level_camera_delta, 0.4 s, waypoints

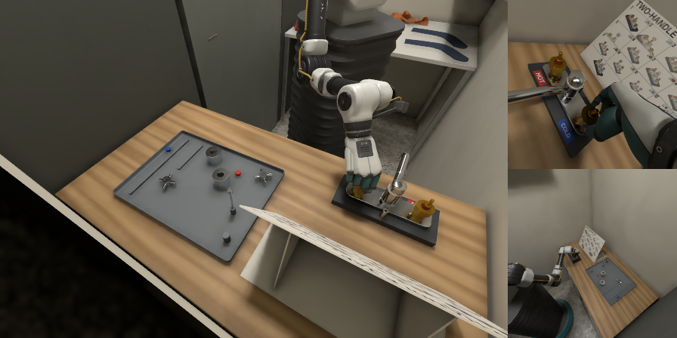R 272 511 374, 12 99 0, 4 0 -100, 23, tips 15 20 125, 15 70 125, 6 44 70, -10 40 63, -22 40 57. Base. Camera 589, -3 76 65, 100 4 0

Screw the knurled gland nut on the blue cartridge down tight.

R500500500501500500505t488498499i511502500m500500500r500500500l500500500 B500500500
